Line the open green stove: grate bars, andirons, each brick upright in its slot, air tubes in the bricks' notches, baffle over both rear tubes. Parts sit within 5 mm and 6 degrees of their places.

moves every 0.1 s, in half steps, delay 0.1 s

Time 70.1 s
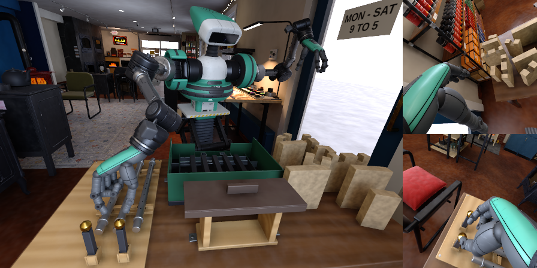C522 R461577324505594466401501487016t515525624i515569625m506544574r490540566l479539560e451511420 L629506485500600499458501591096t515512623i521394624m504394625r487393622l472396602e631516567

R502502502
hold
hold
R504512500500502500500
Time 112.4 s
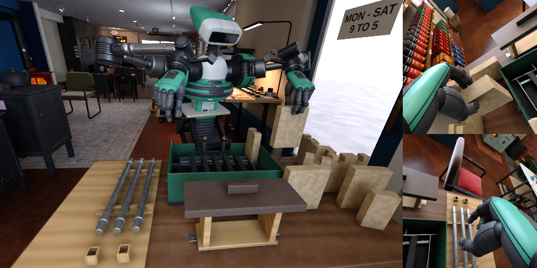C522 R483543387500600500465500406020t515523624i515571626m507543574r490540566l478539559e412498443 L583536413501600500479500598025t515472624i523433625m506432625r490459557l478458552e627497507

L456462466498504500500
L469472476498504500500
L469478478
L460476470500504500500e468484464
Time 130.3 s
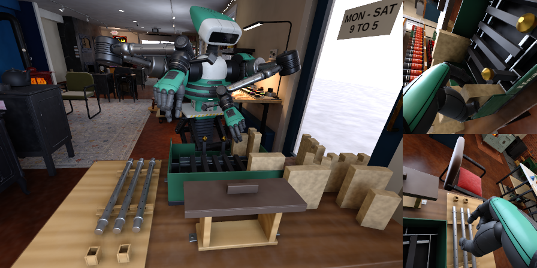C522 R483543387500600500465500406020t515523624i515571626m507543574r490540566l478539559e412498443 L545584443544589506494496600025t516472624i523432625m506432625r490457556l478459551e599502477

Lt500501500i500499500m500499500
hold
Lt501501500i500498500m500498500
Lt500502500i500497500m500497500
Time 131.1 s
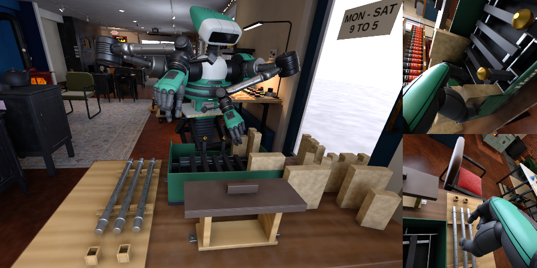C522 R483543387500600500465500406020t515523624i515571626m507543574r490540566l478539559e412498443 L545585443544589506494496600034t515477624i524427625m506428625r490457556l478459551e599502476

L500464500r500503505l500501504
L500438500i500499500r500501506e513464515
Re500500500 L504416500500498500500t500502500i500498500m500498500l501500502e515452523
L518404499498490504500r500499503e528454535
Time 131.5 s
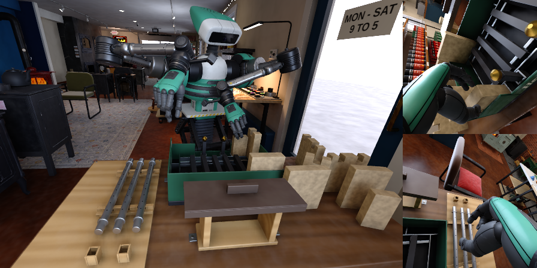C522 R483543387500600500465500406020t515523624i515571626m507543574r490540566l478539559e412498443 L546572443544590506494496600038t515480624i524427625m506427625r490460564l478460556e602495480

L536408496494482506500r500500502l500500502e538464542
L554440493490474508500l500500502e546480544
L566474491489468511500e546494542
L570492491487466511500
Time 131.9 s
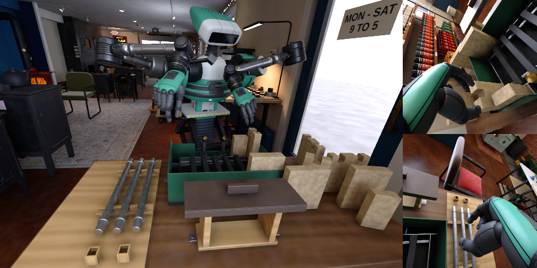C522 R483542387500600500465500406020t515523624i515571626m507543574r490540566l478539559e412498443 L556559441536593507476502597040t515481624i524426625m506425625r490460566l478460558e611490489

L570502492487466511500l500500501
L568502493487466513500
L568502491487466513500
L570504491487466511500
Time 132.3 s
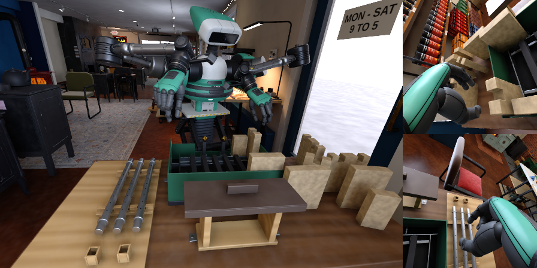C522 R483543387500600500465500406020t515523624i515571626m507543574r490540566l478539559e412498443 L571559439525597506451507587040t515481624i524426625m506425625r490460566l478460559e621494498

L570504492487466511500
L568502493487466511500e526508539
L568502493487466511500
L568502493487466511500
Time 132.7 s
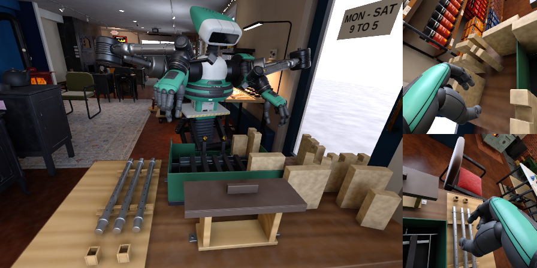C522 R483543387500600500465500406020t515523624i515571626m507543574r490540566l478539559e412498443 L586560437516599501430510571040t515481624i524426625m506425625r490460566l478460559e627497507

L568502493487466511500
L568504493487466511500
L568504493487466511500
L568502493487466511500e511508527
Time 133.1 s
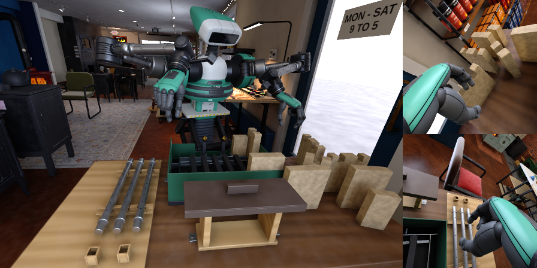C522 R483543387500600500465500406020t515523624i515571626m507543574r490540566l478539559e412498443 L600561435507600494413509549040t515481624i524426625m506425625r490460566l478460559e631501514

L568502493489466511500
L568502493487466511500
L566504495487466511500
L564502495488468509500
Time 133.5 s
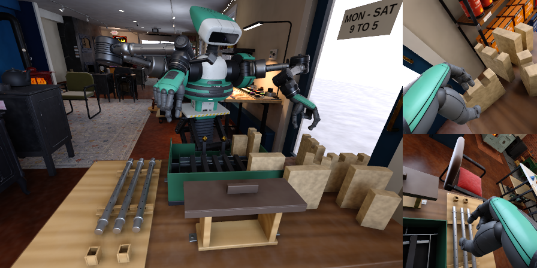C522 R483543387500600500465500406020t515523624i515571626m507543574r490540566l478539559e412498443 L615562433501599486403505524040t515481624i524426625m506425625r490460566l478460559e633503520

L556506495488472509500
L538518496492480504500
L520524497496490502500
L506518500498496500500
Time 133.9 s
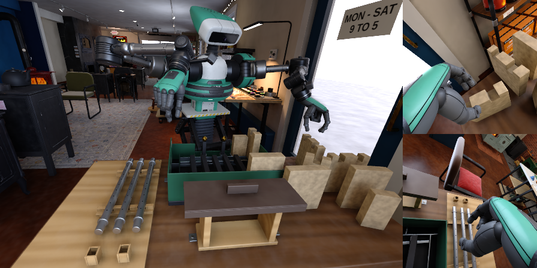C522 R483543387500600500465500406020t515523624i515571626m507543574r490540566l478539559e412498443 L624565432499598480400501509040t515481624i524426625m506425625r490460566l478460559e634506521

hold
hold
hold
L498514496
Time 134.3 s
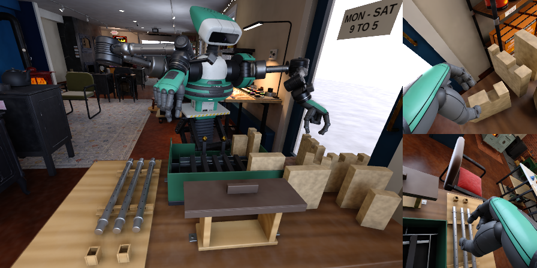C522 R483543387500600500465500406020t515523624i515571626m507543574r490540566l478539559e412498443 L624566432500598480400502508040t515481624i524426625m506425625r490460566l478460559e634506521

L498528494502500502500e497502488
L498538496e497504488
L500540498t500499500i500502500m500502500
L500538500t500495500
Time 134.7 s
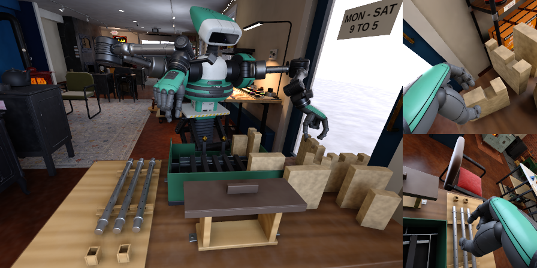C522 R483543387500600500465500406020t515523624i515571626m507543574r490540566l478539559e412498443 L624574431499598481400501508040t515481624i524426625m506426625r490460566l478460559e634508519

L500530500t500499500i500501500m500499500
L498518500t500495500i500502500m500502500
Lt500501500i500501500m500501500
hold
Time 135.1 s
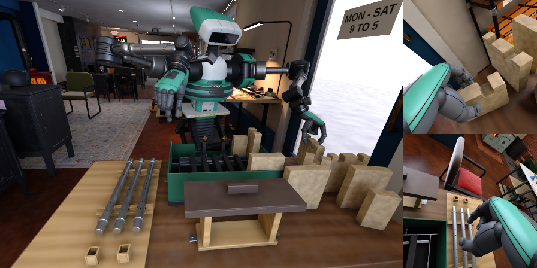C522 R483543387500600500465500406020t515523624i515571626m507543574r490540566l478539559e412498443 L624578431499598481400501508035t515477624i524427625m506427625r490460566l478460559e634510518

Lt500499500i500502500m500502500
Lt500492500i500507500m500508500
Lt500495500i500506500m500505500
Lt500496499i500501500m500501499l501500499
Lt501485495i499504498m500504497r500500497l501500498
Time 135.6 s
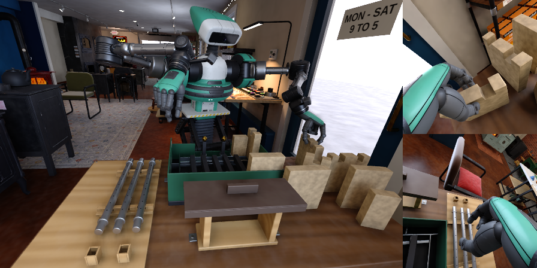C522 R483543387500600500465500406020t515523624i515571626m507543574r490540566l478539559e412498443 L624578431499598481400501508028t515474624i524432625m506431625r490460566l478460559e634510518

Lt502475491i498510497m500510496l501500497
L500498500i499512497m499511496r500500497
L500488502t503476492i499515496m499514495r500500497l500500498
L500474502m499515495r500500497l500500498
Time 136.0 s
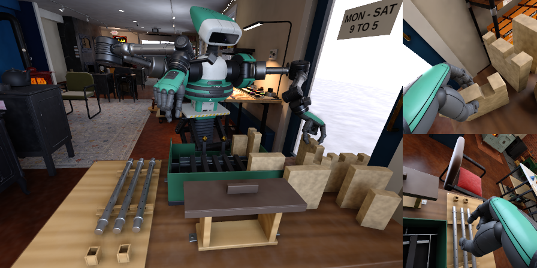C522 R483543387500600500465500406020t515523624i515571626m507543574r490540566l478539559e412498443 L624578431499598481400501508025t515471623i524431625m506431624r490460562l479460556e634510518

L500448500t503475491i498515496r500500497l500500498
L498424498i498514496r500500497l500499498
L496398500e499462512
L492386500m500513495r500499498l500499498e496458508
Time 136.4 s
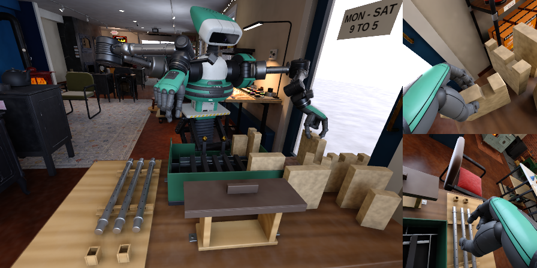C522 R483543387500600500465500406020t515523624i515571626m507543574r490540566l478539559e412498443 L624567431499598481400500508024t515472624i523432625m506432625r490460559l479460554e634505520

L478388495e490460493
L459400488500498500500e483462471
L437414479500494500500r499499499l500499499e476460455
L419430474500492500500e467462440
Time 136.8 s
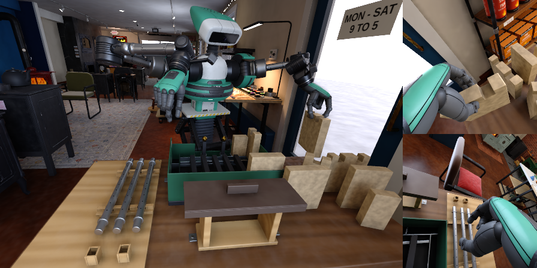C522 R483543387500600500465500406020t515523624i515571626m507543574r490540566l478539559e412498443 L617544429499598480400500507024t515472624i523432625m506432625r490459557l478459552e631496515

L407444473500492500500e459460434
L402450471500494500500r500498499e445446433
L401456473500494500500e431430439
L403456473500492500500e419424448
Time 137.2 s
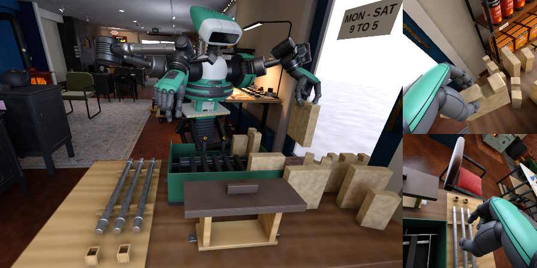C522 R483543387500600500465500406020t515523624i515571626m507543574r490540566l478539559e412498443 L597533423500598481400500501024t515472624i523432625m506432625r490457556l478458551e619485501

L402456471500492500500e406422455
L402456471500492500500e398428461
L403454473500492500500e392438467
L403460473500492500500e400464463
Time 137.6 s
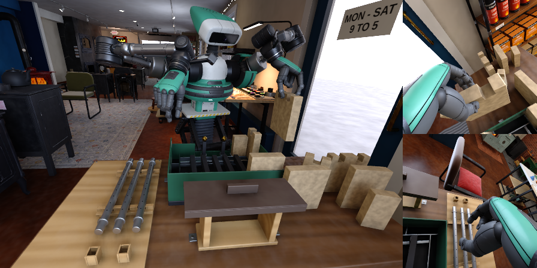C522 R483543387500600500465500406020t515523624i515571626m507543574r490540566l478539559e412498443 L576525416502598481400501495024t515472624i523432625m506432625r490457556l478458551e597470492

L405486473498492500500e414496456
L413518474498494500500e426514454
L441560483500496500500e456528460
L472586491e490540466
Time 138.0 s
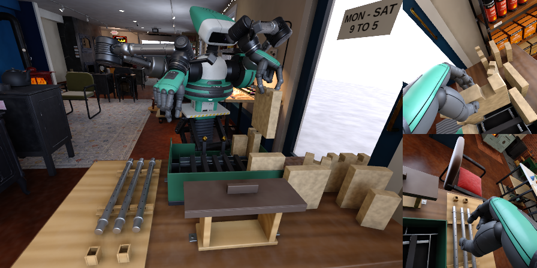C522 R483543387500600500465500406020t515523624i515571626m507543574r490540566l478539559e412498443 L556526410503598481401501489024t515472624i523432625m506432625r490457556l478458551e581472483

L494602500e512550469
L502600504e517554471
L502584504e517550477
L498566502e507540482
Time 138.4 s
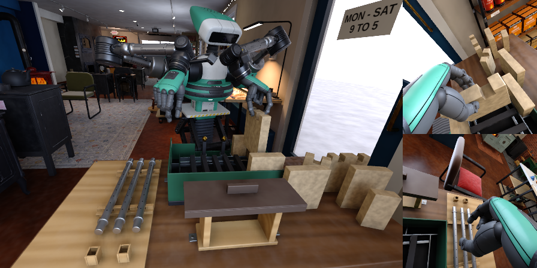C522 R483543387500600500465500406020t515523624i515571626m507543574r490540566l478539559e412498443 L554548410503598481401501489024t515472624i523432625m506432625r490457556l478458551e584483476

L498540502e503526488
L500520504e506520492
L500504504e506510498
Le502502500
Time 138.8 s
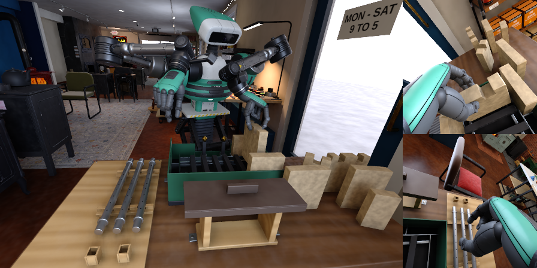C522 R483543387500600500465500406020t515523624i515571626m507543574r490540566l478539559e412498443 L554557410503598481401501489024t515472624i523432625m506432625r490457556l478458551e585488474

hold
hold
L506498498
L516500493502500502500
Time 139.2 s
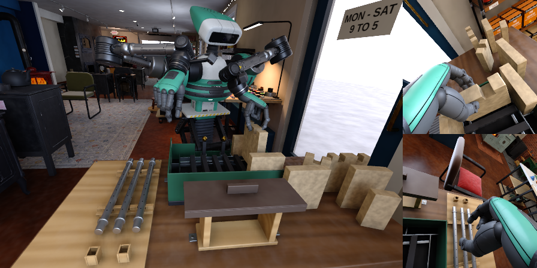C522 R483543387500600500465500406020t515523624i515571626m507543574r490540566l478539559e412498443 L554558410503598481401501489024t515472624i523432625m506432625r490457556l478458551e585488474

L528502491504500504500
L536502490504498504500
L540504496
L540508504
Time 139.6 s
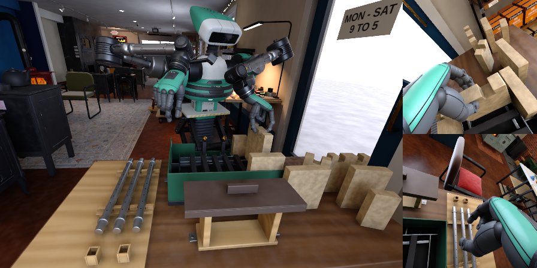C522 R483543387500600500465500406020t515523624i515571626m507543574r490540566l478539559e412498443 L560559408501599484401499488024t515472624i523432625m506432625r490457556l478458551e589490475

L532512506
L524514505
L512516503e504500502
L502518502
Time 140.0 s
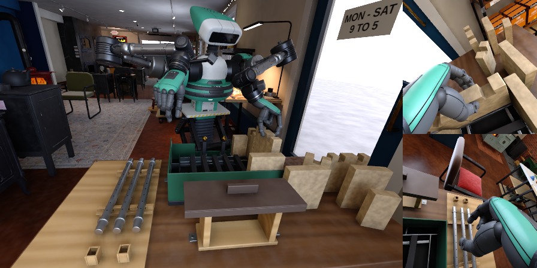C522 R483543387500600500465500406020t515523624i515571626m507543574r490540566l478539559e412498443 L567563408501599483401498488024t515472624i523432625m506432625r490457556l478458551e593491476

L498514502
L500512502
L500506502
hold
